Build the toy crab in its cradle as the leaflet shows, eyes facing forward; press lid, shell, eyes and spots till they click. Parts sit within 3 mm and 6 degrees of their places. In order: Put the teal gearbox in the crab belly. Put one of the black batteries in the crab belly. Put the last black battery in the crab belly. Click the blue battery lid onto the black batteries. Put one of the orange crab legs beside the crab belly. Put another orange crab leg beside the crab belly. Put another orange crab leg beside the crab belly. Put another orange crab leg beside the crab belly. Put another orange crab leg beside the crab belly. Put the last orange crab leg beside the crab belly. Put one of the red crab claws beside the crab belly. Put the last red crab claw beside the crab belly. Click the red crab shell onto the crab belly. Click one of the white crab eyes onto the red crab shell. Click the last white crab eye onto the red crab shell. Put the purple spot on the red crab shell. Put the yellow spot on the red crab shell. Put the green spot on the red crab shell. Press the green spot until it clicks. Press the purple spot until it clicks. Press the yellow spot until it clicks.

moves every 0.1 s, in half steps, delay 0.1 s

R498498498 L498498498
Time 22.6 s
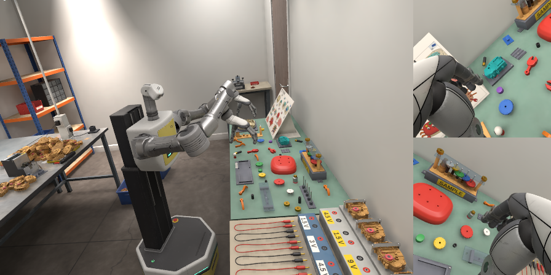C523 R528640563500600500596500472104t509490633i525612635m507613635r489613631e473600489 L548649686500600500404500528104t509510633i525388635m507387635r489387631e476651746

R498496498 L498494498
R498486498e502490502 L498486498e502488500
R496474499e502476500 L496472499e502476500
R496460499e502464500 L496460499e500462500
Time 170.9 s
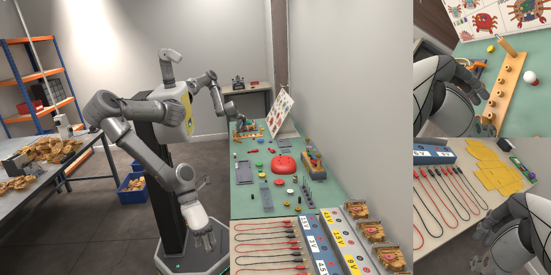C523 R478659413500600500535500406023t515531634i526570636m507570635r489543571e407550463 L539681703489599511433501426039t514477634i526422636m507421636r489456571e494588748

L469520483500496502500e515518494
L469520481500496502500e509530494
L469520481e476568504
L471520482500496502500e443608509
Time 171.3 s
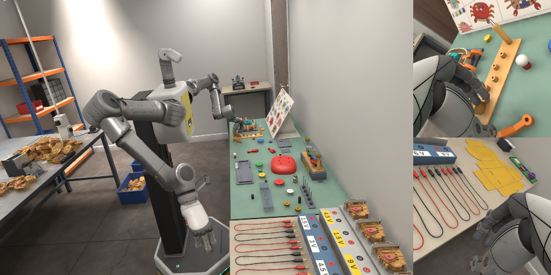C523 R478659413500600500535500406023t515531634i526570636m507570635r489543571e407550463 L532686698487599511435500424039t514477634i526422636m507421636r489456571e494598747

L472514488e430608507
L479508495e451572500
Le478530499
hold
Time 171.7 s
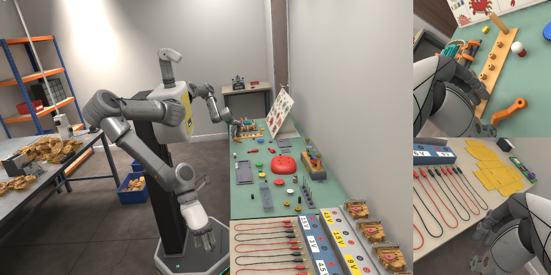C523 R477659413500600500535500406023t515531634i526570636m507570635r489543571e407550463 L528688696487598511436500423039t514477634i526422636m507421636r489456571e484613748

L500500500500498500500
hold
L498500502
Lt500498500i500502500m500502500
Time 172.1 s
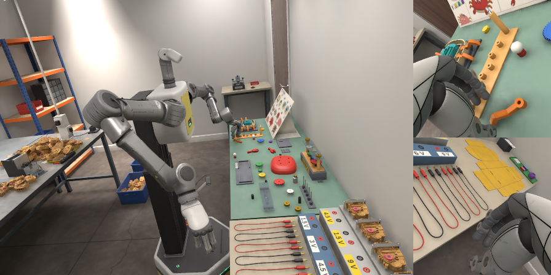C523 R478659413500600500535500406023t515531634i526570636m507570635r489543571e407550462 L528688696486598511437500422039t514477634i526422636m507421636r489456571e485613748

L500504502t501495500i500505500m500505500
L500508500500502500500t501495500i500506500m500506500
L502516500t501495500i500506500m500506500
L502522500t501496500i500506500m500506500
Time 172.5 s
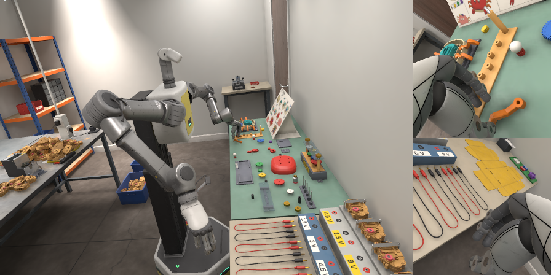C523 R478659413500600500535500406023t515531634i526570636m507570635r489543571e407550463 L529690696486598511436500423027t515472634i526428636m507428636r489456571e485614748

L502526500500502498500t501496500i500506500m500506500
L500526500t501496500i500506500m500506500
L500520500t501496500i500506500m500506500
L498514500t501496500i500506500m500506500
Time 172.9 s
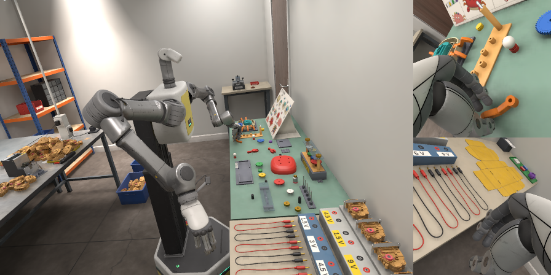C523 R478659413500600500535500406023t515531634i526570636m507570635r489543571e407550463 L529695696487598512436501423015t516467634i526436636m507435636r489456571e484618747

Lt501496500i500507499m500506499
L498502500t501496500i500507499m500506499
Lt500500499i500501500m500506500
Lt501494498i499502499m500502499
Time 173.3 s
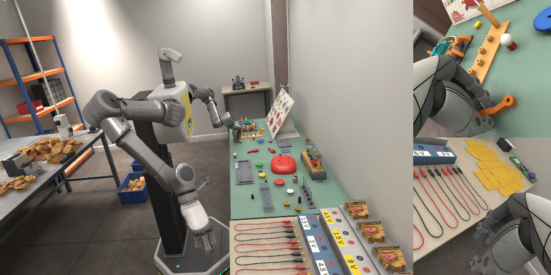C523 R478659413500600500535500406023t515531634i526570636m507570635r489543571e407550463 L529696696487598512436501423008t516465635i526441636m507440636r489456571e484618747

Lt501487496i498504498m500503497r500500497
Lt502481494i498508497m499505496
Lt502482495m499507497r500500497
Lt501484495i498509497m499508497r500500497
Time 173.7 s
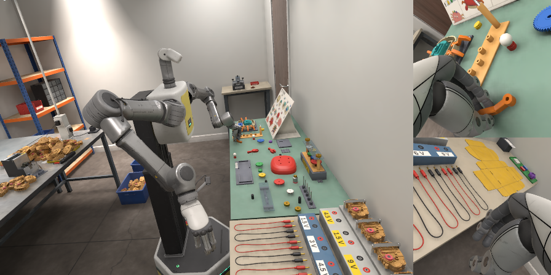C523 R478659413500600500535500406023t515531634i526570636m507570635r489543571e407550463 L529696696487599511436501423006t516463634i526441636m507440635r489456568e484618746

Lt501484495m500508496r500500497
L498494502t501484495i498509496r500500497
L498484502t501484495r500499497
L503460508500502500500t501484494r500499497
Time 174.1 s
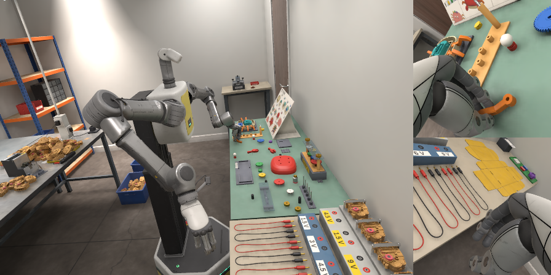C523 R478659413500600500535500406023t515531634i526570636m507570635r489543571e407550463 L529695696487599511436501423006t516463634i526441635m507441635r489456565e484618747

L511434519500506502500t501484495r500499497
L529416544502518502500t501484494e478416528
L550412573502530502500t501484495r500499498e461382533
L566430599504540501500t501484495i498508497e454358530
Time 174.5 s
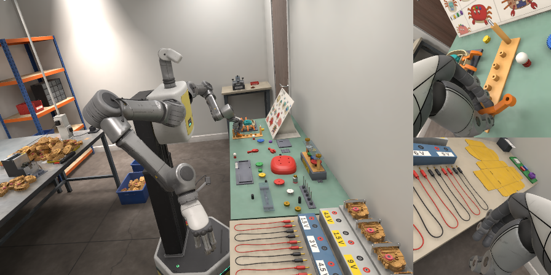C523 R478659413500600500535500406023t515531634i526570636m507570635r489543571e407550463 L533682702487598514429501429006t516463634i526441635m507441635r489455561e482608750

L575454616504546501500t501484495r499499499
L576478624506548501500t501484494
L573490626506550499500t501484495
L566498625506550499500t501484495
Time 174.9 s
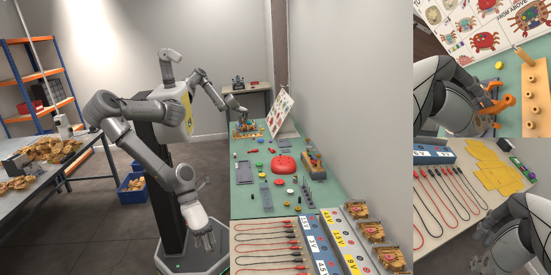C523 R478659413500600500535500406023t515531634i526570636m507570635r489543571e407550463 L551674728491597522409501459006t516463634i526441635m507441635r488454560e472578754

L558500626506550497500t501484495
L551500628506550497500t501484495
L543500629506550497500t501484495
L537500630506550497500t501484495
